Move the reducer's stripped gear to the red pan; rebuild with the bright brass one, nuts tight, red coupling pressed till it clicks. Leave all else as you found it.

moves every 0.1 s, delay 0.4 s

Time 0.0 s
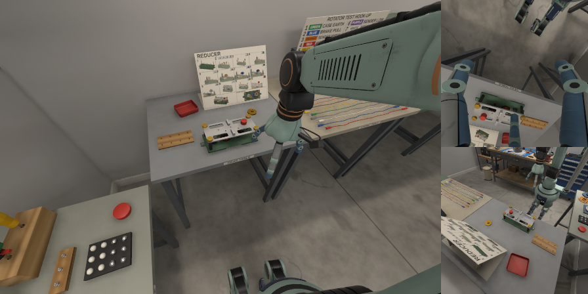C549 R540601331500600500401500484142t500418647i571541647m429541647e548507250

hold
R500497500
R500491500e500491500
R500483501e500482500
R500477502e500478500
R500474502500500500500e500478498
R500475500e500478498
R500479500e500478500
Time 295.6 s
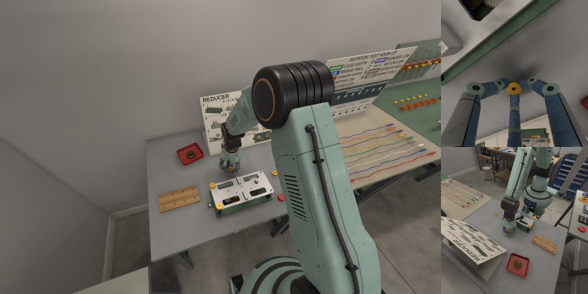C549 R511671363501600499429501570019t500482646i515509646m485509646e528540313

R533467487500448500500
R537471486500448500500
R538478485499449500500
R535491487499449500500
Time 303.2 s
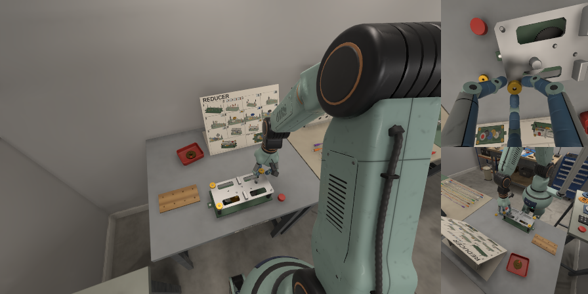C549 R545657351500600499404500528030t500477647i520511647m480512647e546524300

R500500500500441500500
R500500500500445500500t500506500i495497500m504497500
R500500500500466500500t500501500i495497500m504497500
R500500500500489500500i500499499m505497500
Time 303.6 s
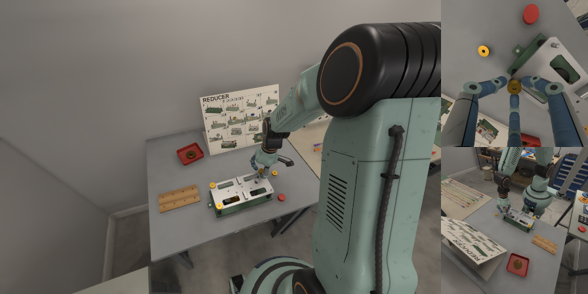C549 R545657351500600499418500443030t500477647i520511647m480512647e546524300

R500500500500498500500t500507497i494495496m506497497
Rt500512495i488492493m512494494
R500501500500504500500m511494493
R500500500500525500500t500511495i488492494m511494494
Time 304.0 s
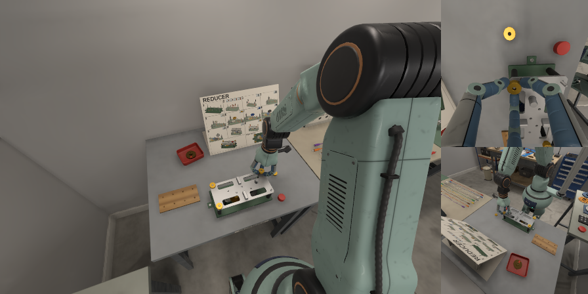C549 R545657351500600499477499403022t500481648i516510648m483509647e546524300

R500500500500547500500i489491494
R500500500500556500500t500511495i488492494m511492494
R500500500500558500500t500512494i486491492m512491493
R500500500500559500500t500514494i484490491m513489492
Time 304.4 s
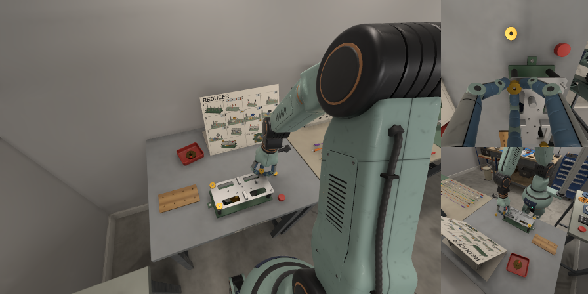C549 R545657351500600499477499403020t500482647i515510647m485509647e546524300

R500500500500559499500t500514493i483490490m514489491
R500500500500558499500
R500500500500559500500
R500500500500558500500
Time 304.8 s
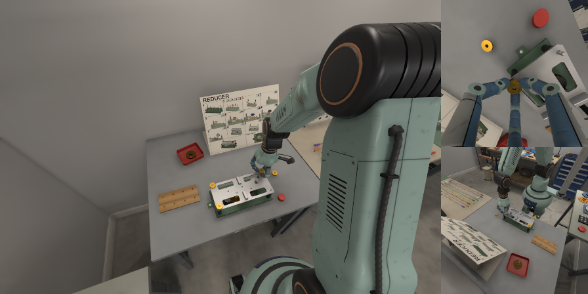C549 R544657351500600499415500448019t500483647i515509647m485510646e546524300

R500499500500558500500
R500499500500558500500
R501500500500559500500
R500500500500559500500
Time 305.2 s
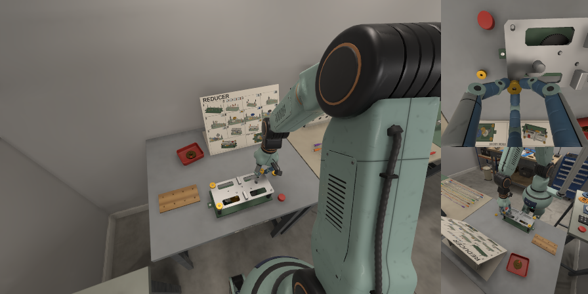C549 R544657351501600499406501535019t500483647i515509646m485510646e546524300

R500500499500559500500i484489491m513488491
R500500499500558499500
R500499500500558499500
R500499499501558500500
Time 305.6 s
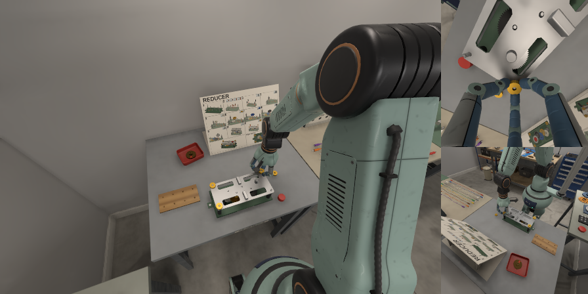C549 R544657351500600499468501595019t500483647i515510646m485510646e546524300

R500500499501559500500
R500500499500559500500
R500499500500559500500
R500500500500559500500
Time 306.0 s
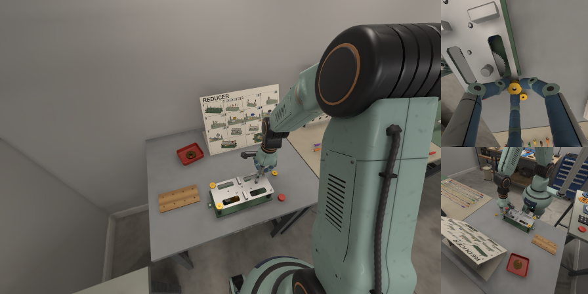C549 R544657351500600499562501578019t500483647i515509646m485509646e546524300

R500500499500559500500
R500499499500558500500
R500500500500558500500t500511495i488492494m510491494
R500500500500559499500t500504498i496498498m503497498
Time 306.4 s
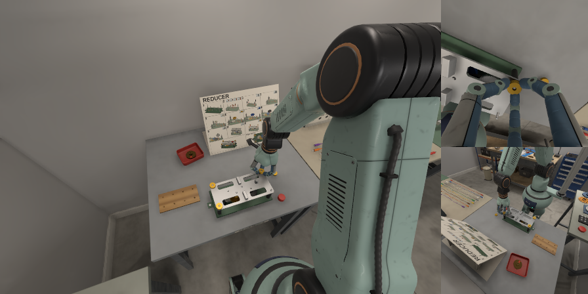C549 R544657351500600499599500511019t500483647i515509646m485509646e546524300

R500499500499551499500t500499500i501501500m499501500
R500500500500509500500t500497500i503502500m497502500
R500500500500465500500t500496500i504502500m496502500
R500500500500445500500
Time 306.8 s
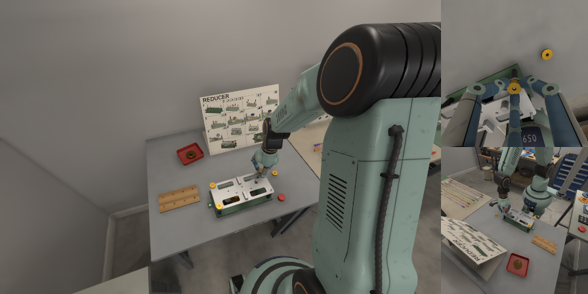C549 R545657351500600500571500430019t500482647i515509646m485509646e546524300

R500500500500442501500i502501500m499501500
R500500500500442500500t500499500m499500500
R500500500500441500500i501500500
R500500500499442500500
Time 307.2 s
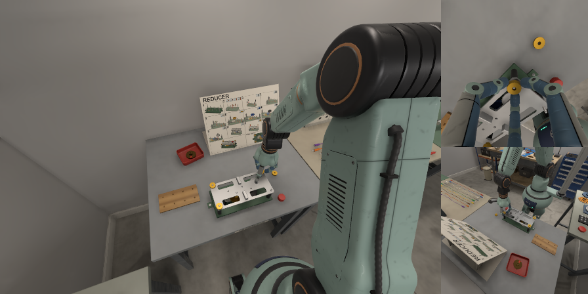C549 R545657351500600499559499420026t500479647i518511647m483511646e546524300

R500500500499442500500
R500500500500441501500
R500500500500441501500
R500500500500442500500
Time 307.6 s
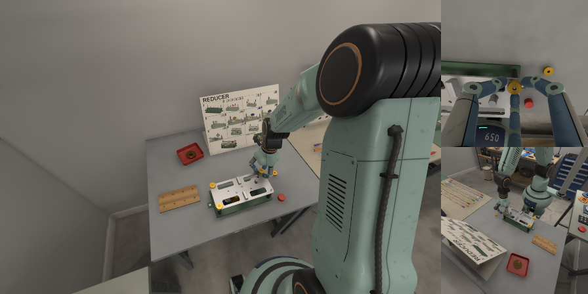C549 R545657351500600499600500507030t500477647i520512647m481512646e546524300

R500500500500441500500
R500500500500441500500
R500500500500442500500
R500500500500441500500
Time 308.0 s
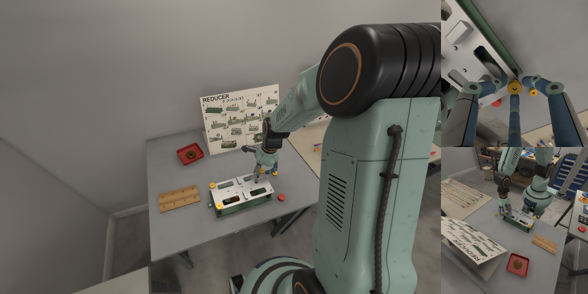C549 R545657351500600499566501575030t500477647i520512647m481512646e546524300

R500500500500441500500
R500500500499442500500
R500500500499442500500
R500500500500441500500
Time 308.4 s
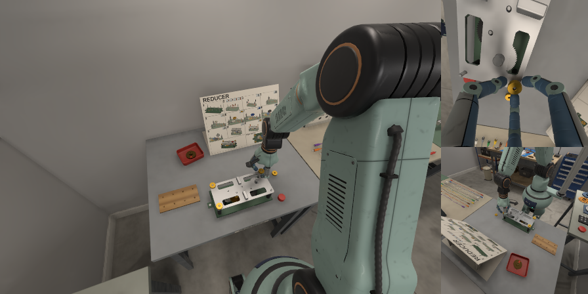C549 R545657351500600499484501599030t500477647i520512647m481512646e546524300

R500500500500441500500
R500500500500442500500
R500500500500441500500
R500500500500442500500
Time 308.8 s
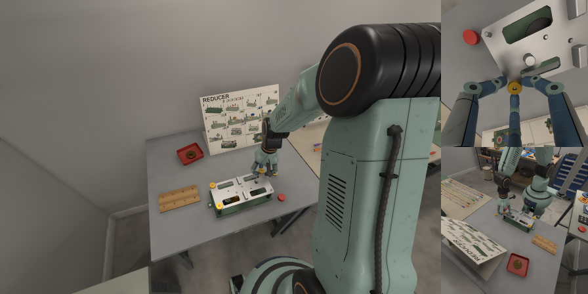C549 R545657351500600499413501549030t500477647i520512647m481512646e546524300

R500500500500442500500t500506500i495498500m503498501
R500500500500441500500
R500500500499445500500t500506500i495497500m504497500
R500500500499467500500t500501500i495497500m505497500
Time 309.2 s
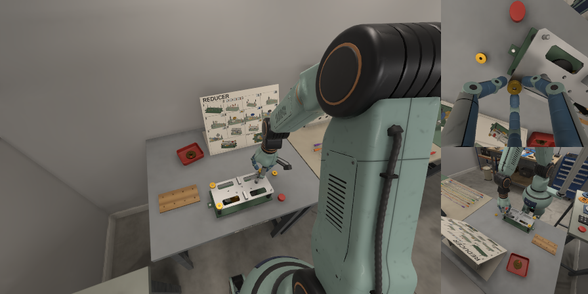C549 R545657351500600500408500462030t500477647i520512647m481512646e546524300

R500500500500488500500i500499499m503498499
Rt500507497i494495497m507496497
Rt500513494i488492493m513493493
R500500500500505500500
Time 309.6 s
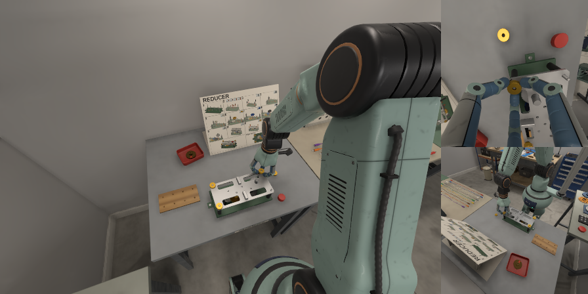C549 R545657351500600499469499405023t500481647i516510647m483510647e546524300

R500500500500525500500t500511495
R500500500500547500500
R500500500500556500500t500511495i487492493m511492493
R500500500500559500500t500512494i485492492m513490492
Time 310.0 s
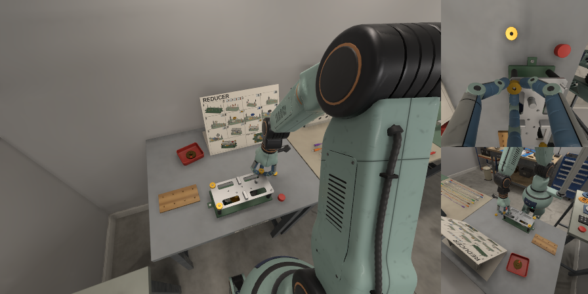C549 R545657351500600499479499402020t500482647i516510647m484509647e546524300

R500500500500559500500t500514494i484491491m514489492
R500499500500559500500t500514493i483490490m514489491
R500499500500558499500
R500500500500558499500
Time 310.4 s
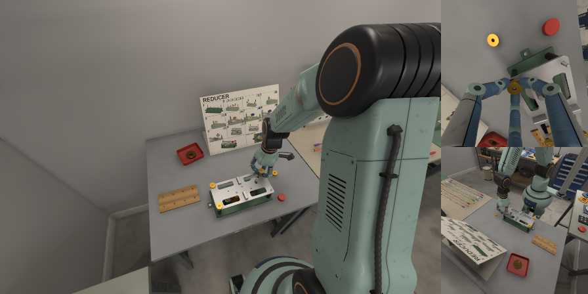C549 R545657351500600499428500430020t500483647i516509647m485510647e546524300

R500499500500559500500
R500499500500559500500
R500500500500558500500
R500499499501559500500
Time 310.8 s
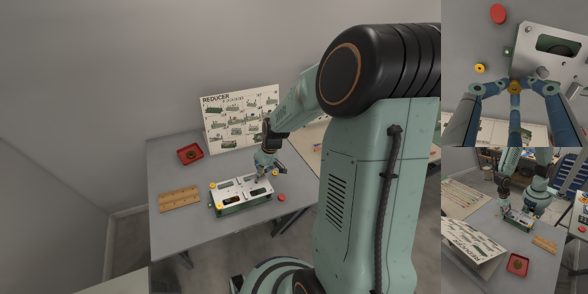C549 R544657351501600499403501523019t500483647i515509646m485510646e546524300

R501499499500558500500
R500500500500558500500
R500499500500559499500m514488492
R500499499500558500500
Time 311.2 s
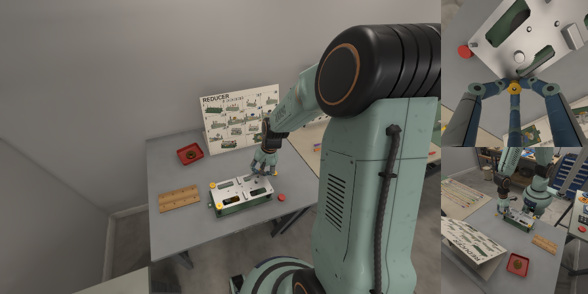C549 R544657351500600499448501585019t500483647i515509646m485510646e546524300

R500500499500559500500
R501499499500559500500
R500499499500558500500i484490491m513487491
R500500499500558500500
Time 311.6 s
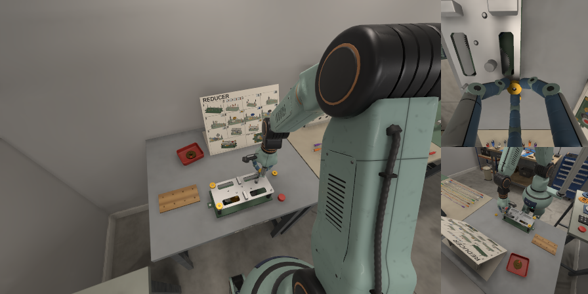C549 R544657351500600499533501594019t500483647i515509646m485510646e546524300

R500500500500558500500
R500499499500559499500
R500499499500559499500
R500500500500559500500t500511496i488493494m510491494
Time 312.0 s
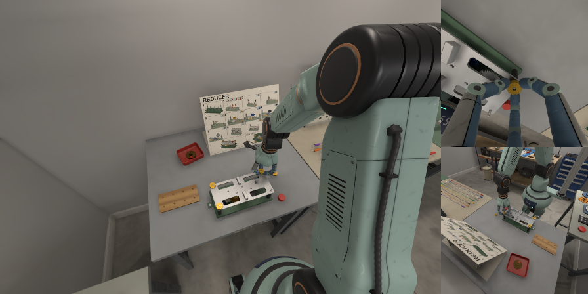C549 R545657351500600499595501532019t500483647i515509646m485509646e546524300

R500499500500559500500t500504498i496498498m504497498
R500499500500551500500t500499500i501501500m499500500
R499500500500509500500t500497500i503502500m497501500
R500500500500465500500t500495500i504502500m496502500
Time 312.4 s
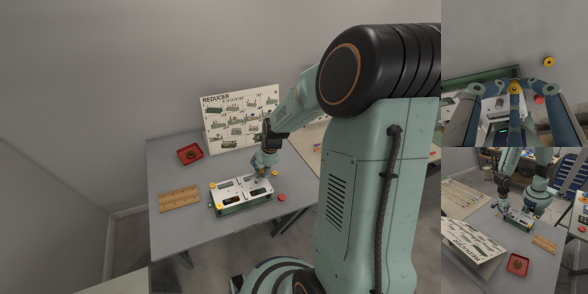C549 R545657351500600499585499447019t500482647i515509646m485509646e546524300

R500500500500445500500
R500500500500441500500i502501500
R500500500500441500500
R500500500500442500500
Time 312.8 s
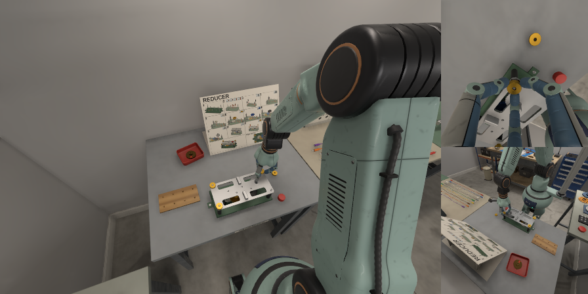C549 R544657351500600499543499410023t500480647i517510647m483510647e546524300

R500500500500442500500m499500500
R500500500500442500500
R500500500499441501500
R500500500499441501500
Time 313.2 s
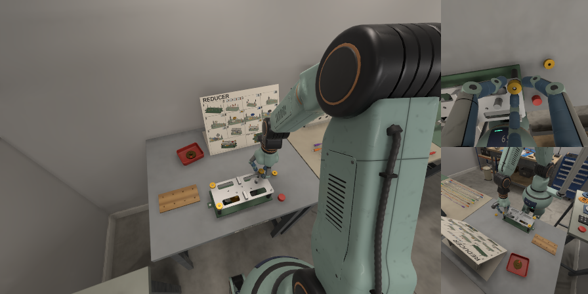C549 R545657351500600499597500474030t500476647i520512647m480511647e546524300

R500500500500442500500
R500500500500442500500
R500500500500441500500
R500500500500441500500
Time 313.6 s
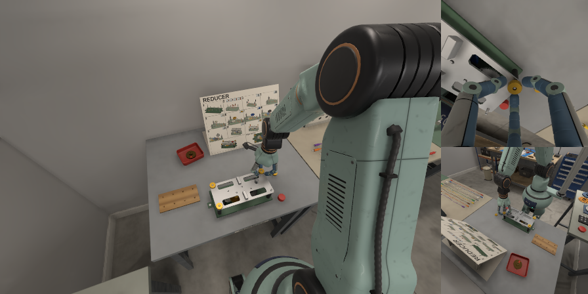C549 R544657351500600499581501559031t500476647i520512647m480512647e546524300

R500500500500442500500
R500500500500442501500
R500500500499441500500
R500500500500441500500
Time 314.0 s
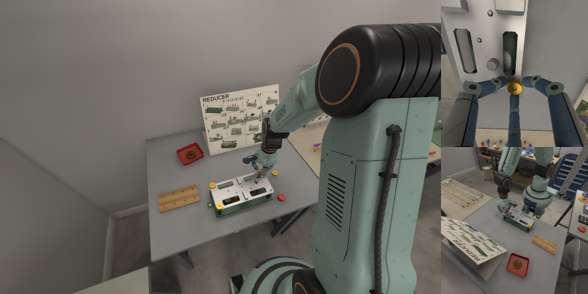C549 R545657351500600499505501600031t500476647i520512647m480512647e546524300

R500500500500442500500
R500500500500441500500
R500500500500441500500
R500500500500441500500
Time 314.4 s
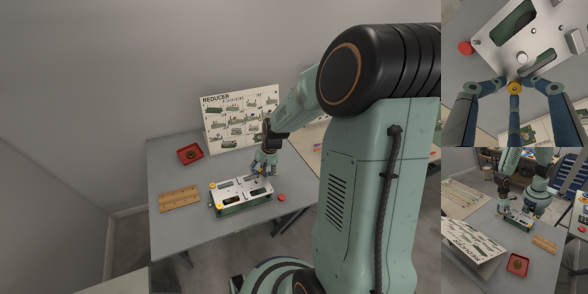C549 R544657351500600499425501567031t500476647i520512647m480512647e546524300

R500500500500442500500
R500500500500442500500t500506500i496497500m505497500
R500500500500441500500
R500500500500445500500t500506500i496497500m505497500
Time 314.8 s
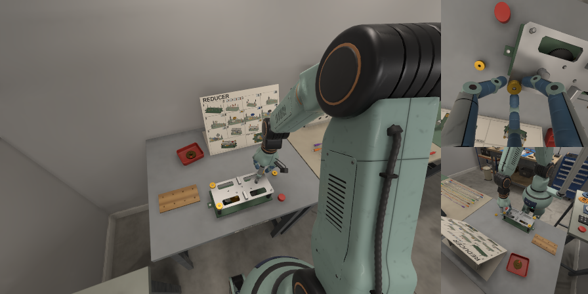C549 R544657351500600500401500483031t500476647i520512647m480512647e546524300

R500500500500466500500t500501500i496497500m506497500
Rt500504498i496497498m505498498
R500500500500498500500t500510495i490494494m511495494
Rt500514494i486491492m515492491
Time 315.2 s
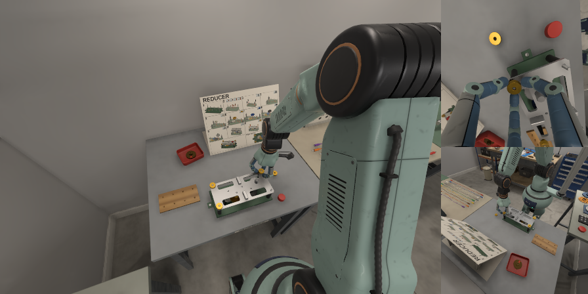C549 R544657351500600500460500408023t500481647i517510647m483510647e546524300

Rt500511495i489493494m512494493
R500499500500505500500t500510496
R500499500500525500500
R500500500500547500500m511493494
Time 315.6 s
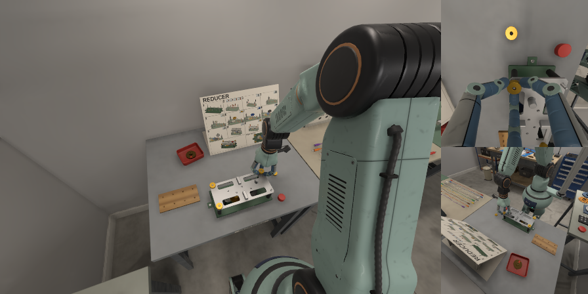C549 R544657351500600500479500402021t500481647i516509647m484509647e546524300

R500500500500557500500i488493494m511491494
R500499500500559500500t500511495i486493493m513490493
R500499500500559500500t500513494i484492492m514489492
R500500500500559500500i484491491m515489491
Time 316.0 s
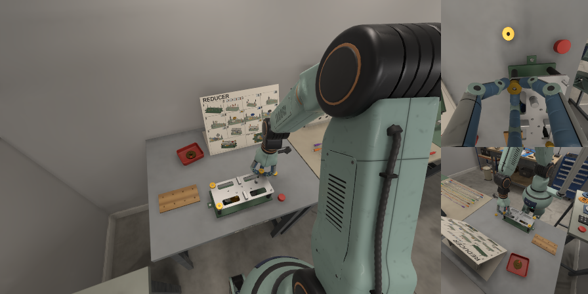C549 R545657351500600499464500407020t500482647i516509646m485510647e546524300

R500500500500558500500
R500499500500559500500
R500499500500559500500
R500500500500559500500
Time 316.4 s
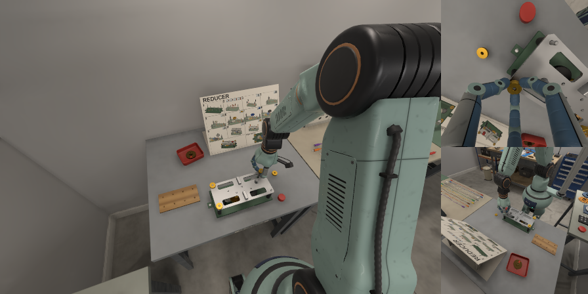C549 R544657351500600500405500469020t500482647i516509646m485509647e546524300

R500499500500559500500
R500499500500559500500
R500500500500558500500
R500499499500559500500
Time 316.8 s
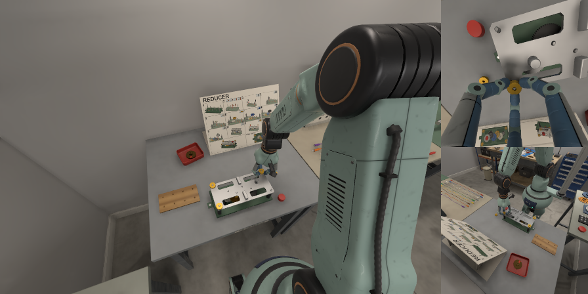C549 R544657351500600500416500554019t500482647i516509646m485509647e546524300

R500499499500559500500
R500500500500559500500
R500499500500558500500i483492491m514488491
R500499499500559500500
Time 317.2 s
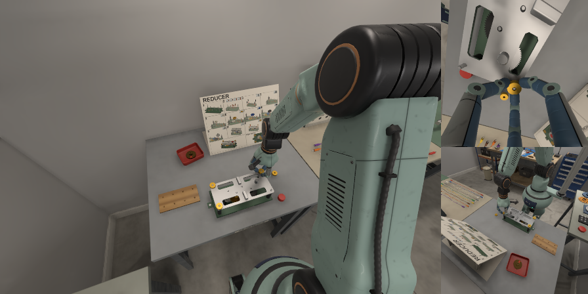C549 R544658351500600499489501599019t500482647i516509646m485509647e546524300

R500500499500559500500
R500499499500559500500
R500499499500559500500
R500500499500559499500
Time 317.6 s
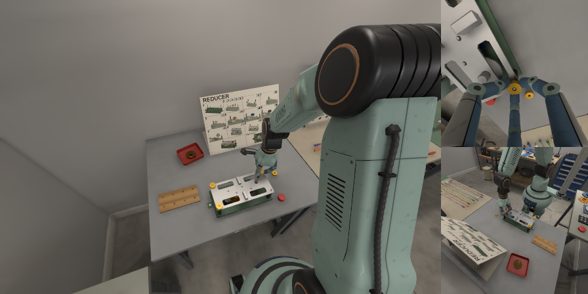C549 R544657351500600499571501571019t500483647i516509646m485509647e546524300

R500499499500559499500
R500499500500558500500t500510496i488493494m511491494
R500500500500558500500t500503498i496498498m504497498
R500499499500551500500t500499500i501501500m499500500
